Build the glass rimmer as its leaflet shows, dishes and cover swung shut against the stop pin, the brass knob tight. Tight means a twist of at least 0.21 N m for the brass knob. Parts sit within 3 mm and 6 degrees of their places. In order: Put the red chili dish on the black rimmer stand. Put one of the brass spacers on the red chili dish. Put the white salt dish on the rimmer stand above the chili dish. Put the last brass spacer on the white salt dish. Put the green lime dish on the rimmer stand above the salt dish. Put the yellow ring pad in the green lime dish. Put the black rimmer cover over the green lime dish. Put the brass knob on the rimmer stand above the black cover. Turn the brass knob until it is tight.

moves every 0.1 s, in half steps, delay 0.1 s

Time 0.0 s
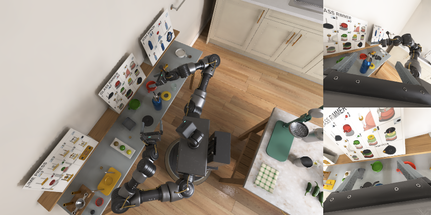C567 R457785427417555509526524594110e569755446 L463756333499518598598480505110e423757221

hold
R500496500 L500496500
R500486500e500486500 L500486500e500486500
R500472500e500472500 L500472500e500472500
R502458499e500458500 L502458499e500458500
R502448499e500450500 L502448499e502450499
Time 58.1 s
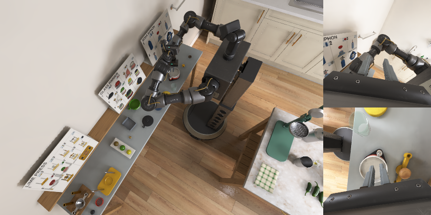C567 R499836485497598480401499512015e537740540 L502731474531520593594480472036e459749361

R551456468470526505500 L416578411495486503500e555536366
R536468475479518504500 L422578410494484502500e564526372
R520484487488510503500 L422582407492482503500e571512377
R508496495 L423584409489478502500
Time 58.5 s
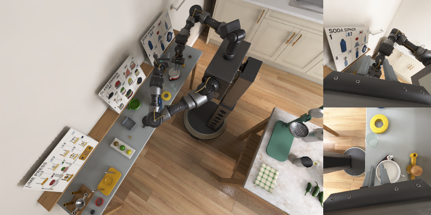C567 R509827479487592462405500531015e548741555 L485745457523523595596481481036e469757335

L422584407488474503500
L424584406486470504500
L425584403483464503500
L424584402482460502500
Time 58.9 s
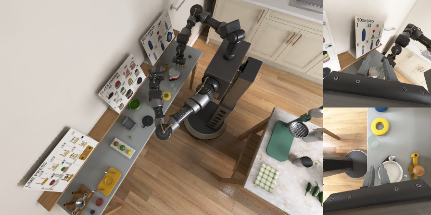C567 R510826479486591460405500532015e549742556 L471762439507530595598482498036e484755314

L424584402479456501500
R501500502 L421584398478452499500
L421584398477448498500
L422582395475444494500
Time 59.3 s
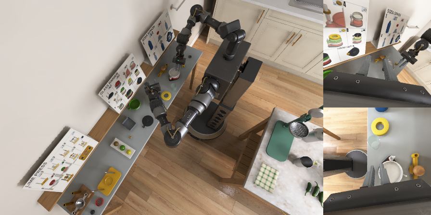C567 R510826479486591460405500532015e549742556 L456778420480542589595485528036e497747302

L423584393474440493500
L423582390475438490500
L423584390474436486500
L424584387475434483500
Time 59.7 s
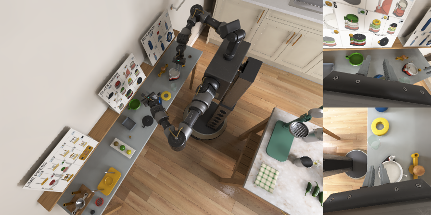C567 R510826479486591460405500532015e549742556 L441794400453556568577488563036e503742299

L427582388477432479500
L428582387479432478500
L431582387482432476500
L432582389485434476500
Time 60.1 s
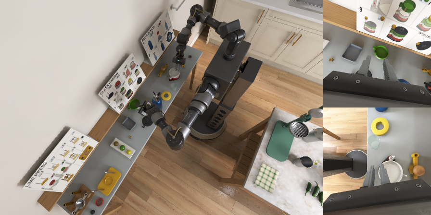C567 R510826479486591460405500532015e549742556 L427809378439571534541492591036e499746301

L436582391488438474500
L437580393491442475500e455548541
L440580394495446477500
L441580395496450479500
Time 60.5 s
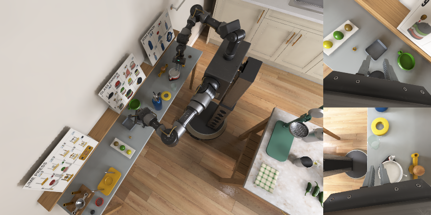C567 R510826479486591460405500532015e549742556 L414825356444583504501496600036e492755307

L449578404500456481500
L454570416499464484500
L463556434500472488500
L473540453500482493500
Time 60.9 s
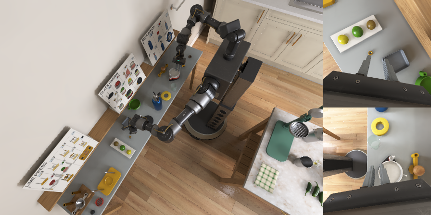C567 R510826479486591460405500532015e549742556 L404840337456589488471499596036e485763314

L485522476501490497500
hold
L498500501
hold
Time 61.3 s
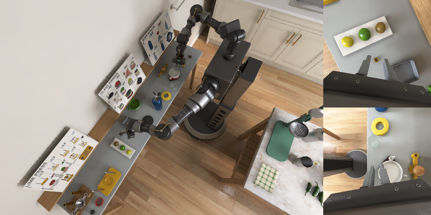C567 R510826479486591460405500532015e549742556 L400846330461591484463500593036e482767318

hold
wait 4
L499498503
hold
hold
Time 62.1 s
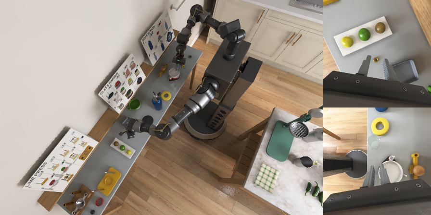C567 R510826479486591460405500532015e549742556 L400845331460590484463500593036e482767318

hold
L499524503
L499548503
L499566503502498499500
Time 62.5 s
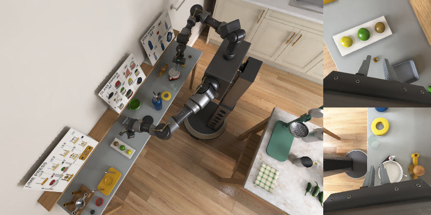C567 R510826479486591460405500532015e549742556 L400848331461591484463500593036e482767319

L497562502
L498552501
L501542502
L501530502
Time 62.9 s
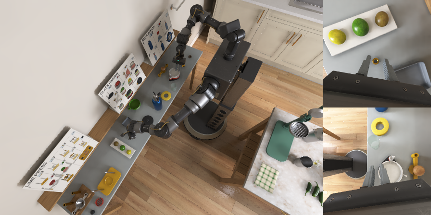C567 R510826479486591460405500532015e549742556 L399859331461591485462500593036e481773322

L501520502
L499510498
L500504500
hold
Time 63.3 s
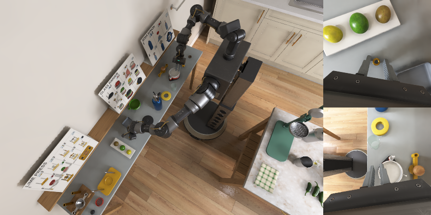C567 R510826479486591460405500532015e549742556 L399863331461591485462500593036e481775324

L501500502500500500465
hold
L500500500
hold
hold
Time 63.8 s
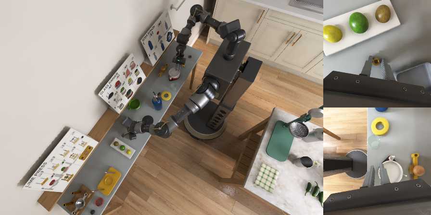C567 R510826479486591460405500532015e549742556 L399863331461591485462500593021e480776324

hold
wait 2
R510486527500508500500 L501474502
R521472555500516500500 L502450511500502500500
R532456588500524500500 L507430541500510500500
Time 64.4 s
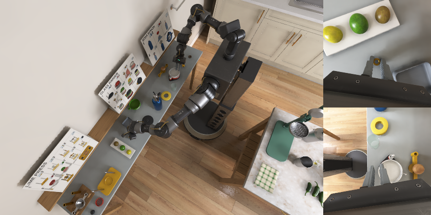C567 R511825481485591461406500535015e550742557 L399861332461591485462499593020e481775324

R539452603500528500500 L515426580500516500500
R541446614500532500500e606458570 L522428609500522500500
R541446614500532500500e614458565 L522430621500524500500
R537448607500532500500e612464554 L524434627499526498500
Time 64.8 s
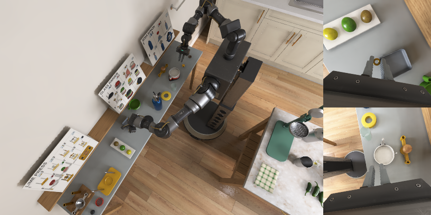C567 R518815501478591464415500552015e567735570 L402847347459591489473499596020e480770321

R533456593499528498500e598474540 L525438629499526498500
R527464573499522498500 L525438633500526500500e465492546
R520474554500514500500 L527442637502526499500e459476552
R511486529500508500500 L532446636502526499500e455460557
